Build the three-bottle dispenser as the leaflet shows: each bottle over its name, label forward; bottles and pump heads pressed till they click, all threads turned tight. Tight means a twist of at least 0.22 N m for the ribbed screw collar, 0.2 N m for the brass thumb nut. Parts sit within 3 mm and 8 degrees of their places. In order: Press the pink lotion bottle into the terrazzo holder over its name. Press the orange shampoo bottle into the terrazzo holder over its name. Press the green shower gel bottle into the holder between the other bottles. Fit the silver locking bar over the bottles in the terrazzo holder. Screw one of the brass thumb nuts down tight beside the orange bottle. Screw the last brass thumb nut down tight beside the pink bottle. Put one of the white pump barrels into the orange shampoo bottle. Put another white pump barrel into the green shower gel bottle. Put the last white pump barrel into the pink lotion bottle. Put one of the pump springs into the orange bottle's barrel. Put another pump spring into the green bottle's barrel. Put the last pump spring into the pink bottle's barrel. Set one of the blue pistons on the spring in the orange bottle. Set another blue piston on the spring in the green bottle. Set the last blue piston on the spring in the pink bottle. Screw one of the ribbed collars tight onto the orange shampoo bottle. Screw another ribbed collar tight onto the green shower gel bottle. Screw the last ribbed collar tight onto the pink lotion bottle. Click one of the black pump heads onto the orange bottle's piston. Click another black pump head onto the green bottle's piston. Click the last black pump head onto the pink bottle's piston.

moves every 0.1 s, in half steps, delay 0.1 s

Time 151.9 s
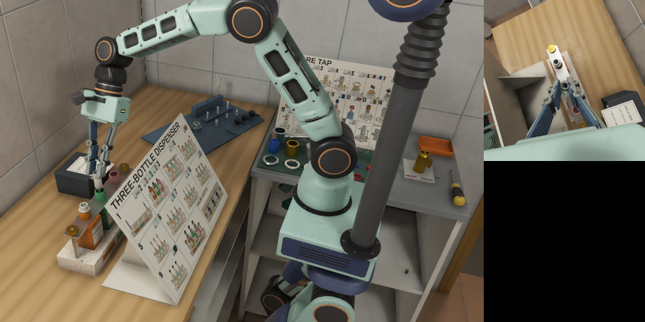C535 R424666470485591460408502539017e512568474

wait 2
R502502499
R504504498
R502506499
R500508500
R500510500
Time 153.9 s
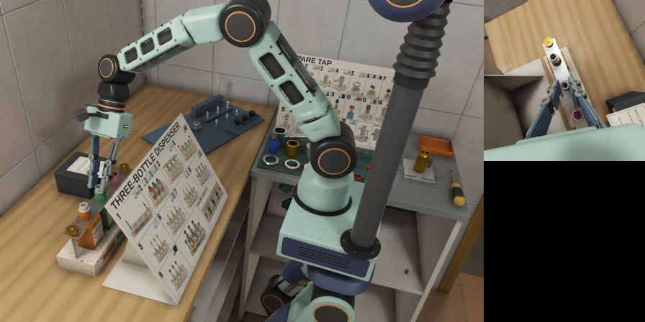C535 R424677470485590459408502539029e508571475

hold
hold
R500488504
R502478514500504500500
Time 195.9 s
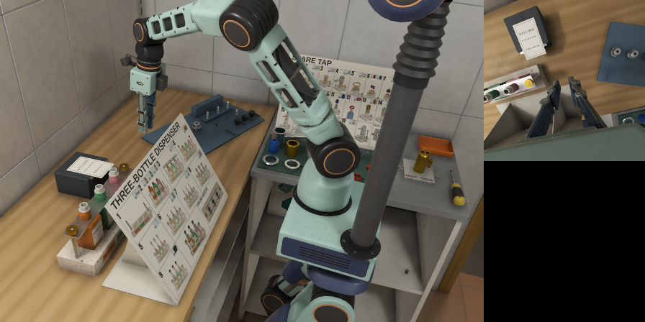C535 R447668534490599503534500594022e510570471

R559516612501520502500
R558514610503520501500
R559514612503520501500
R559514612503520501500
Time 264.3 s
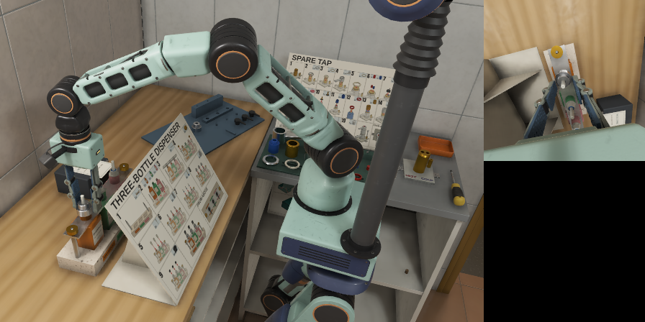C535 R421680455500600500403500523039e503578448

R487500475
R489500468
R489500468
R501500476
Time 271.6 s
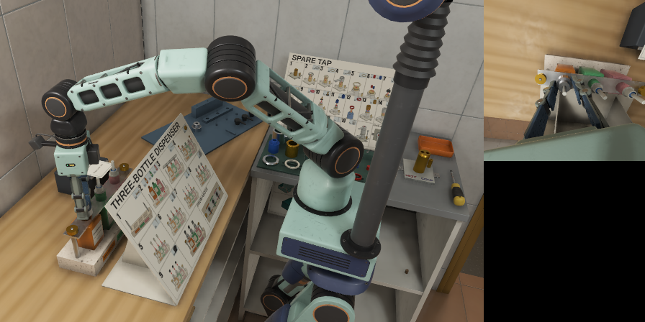C535 R420680451500600500491500600035e502583438

R500500500
hold
R500500500500502500511
hold
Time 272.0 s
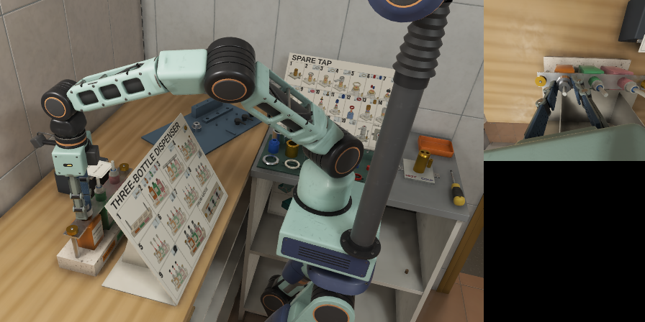C535 R420680451500600500495500600038e502583437

hold
R500500500500502500500
hold
hold
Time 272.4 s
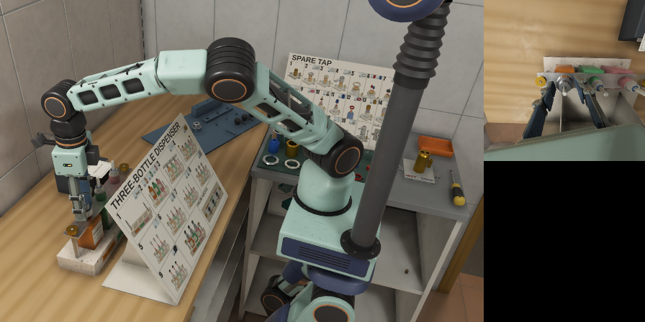C535 R420680451500600500496500600046e502583437

R500488500
R501472502
R502446506
R503424512
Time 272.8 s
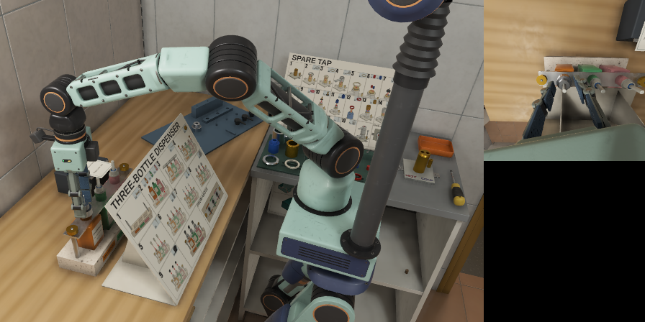C535 R420676451500600500496500600046e503582437

R509410531
R516412554
R526436580500498500500
R531464602
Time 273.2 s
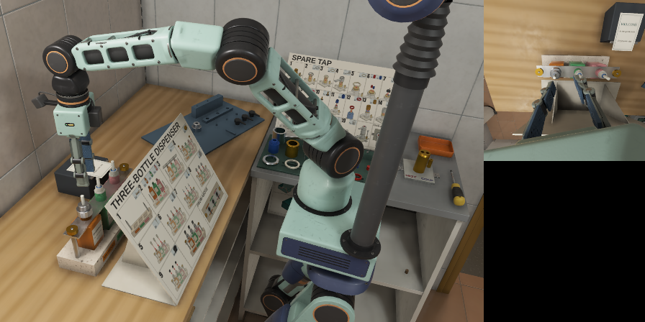C535 R423657463499600501496499600046e509574444

R535488613499498498500
R536502615
R536512615502498499500e500492535
R536520615502496499500e495496535
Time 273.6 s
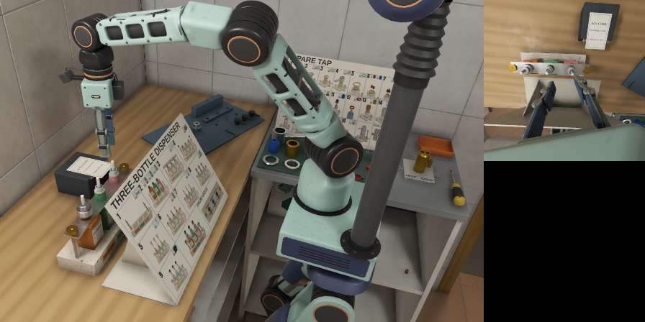C535 R431656488500600500494500600046e510570453

R534524611
R535526613500498500500
R535528613500496500500
R534528611
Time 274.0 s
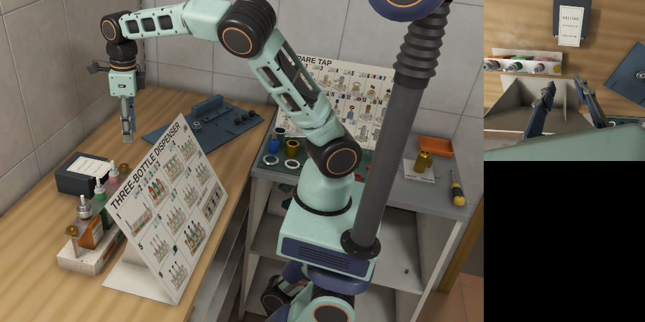C535 R438661509500600499492501600046e509570460

R533530612502498499500
R532530610503498501500
R534530611503498501500
R537532612502498499500
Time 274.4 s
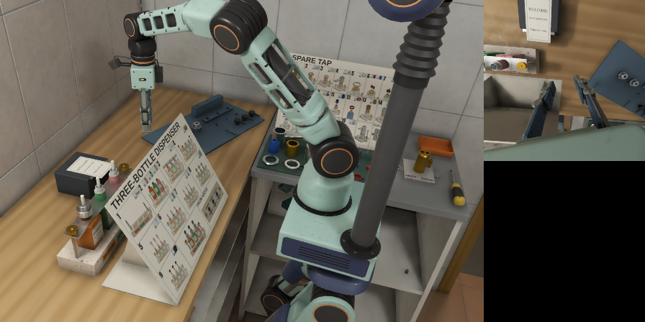C535 R445668534500600500490500600046e505573472

R534534611500496500500
R533536608
R534540610503498501500
R533546608503498501500
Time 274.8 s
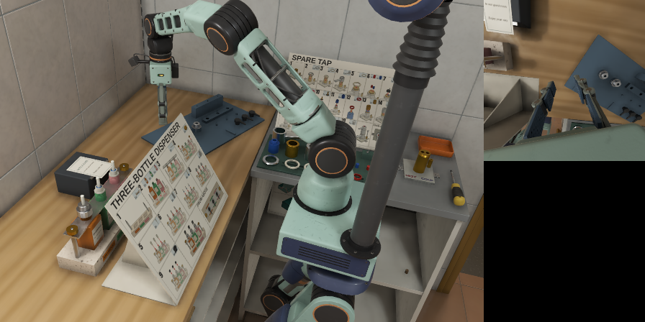C535 R453675558501600499488501599046e501580487

R532552606
R532554601501498502500
R528556590
R524556577
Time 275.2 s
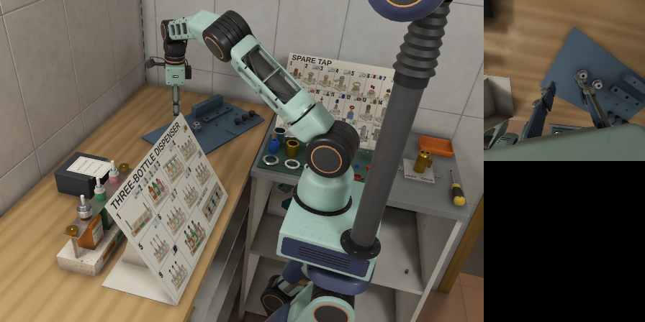C535 R461688583500600499486501599046e500594509

R518550558
R510544539503500501500
R505536522
R503530512
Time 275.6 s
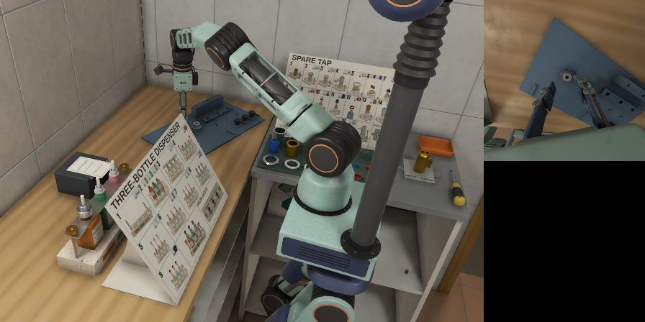C535 R464698593500600500486500599046e500603517

R502520504
R500510500
R498504501
hold
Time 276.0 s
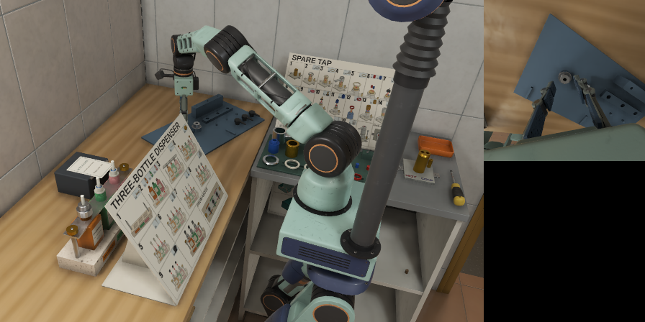C535 R464701593500600500486500599046e500604517

R500500500
hold
hold
hold
R500510500
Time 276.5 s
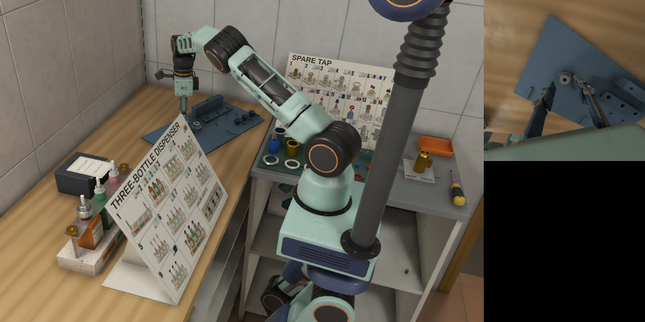C535 R464701593500600500486500599046e500604517

R500522500
R500534500
R498538501499500498500
R498534501
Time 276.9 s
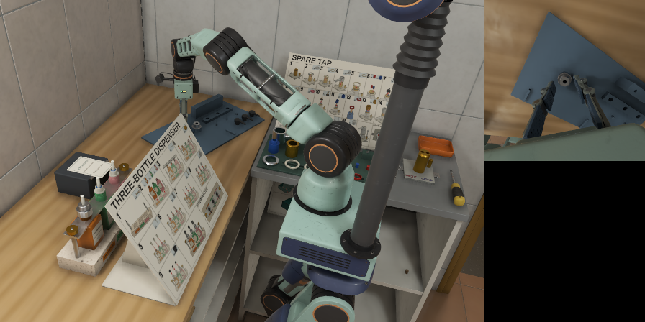C535 R464707593500600500486500599046e499608519

R498526501
R500516500
R500508500
R502504499
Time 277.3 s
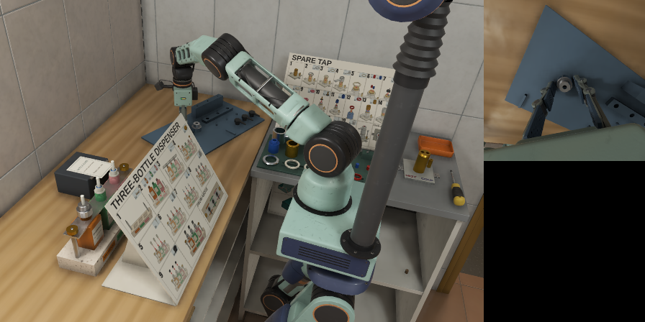C535 R464711593501600500486500599046e498610519

hold
R500500500
hold
R500500500500500500481
hold
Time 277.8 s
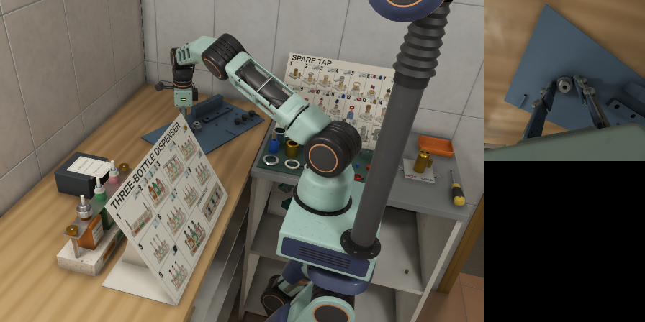C535 R464712593501600500486500599046e498610519

hold
hold
hold
hold
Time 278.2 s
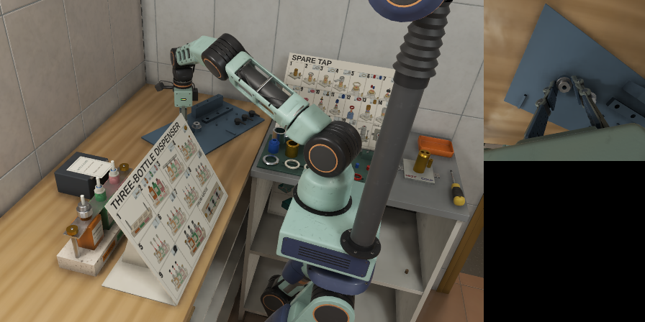C535 R464712593501600500486500599034e498610519

R500494500
R500486500500500500490
R500478500
R500474500
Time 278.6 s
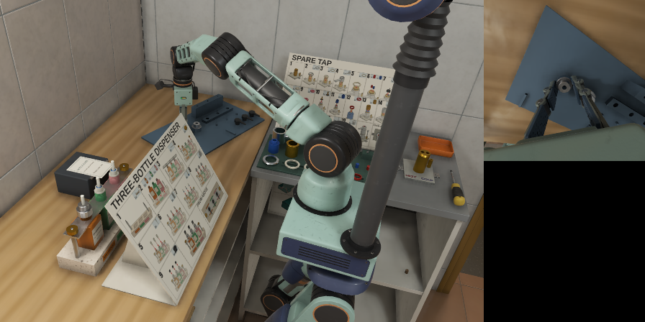C535 R464710593501600500486500599034e498609519

R500478500
R500486500
R498494501
hold
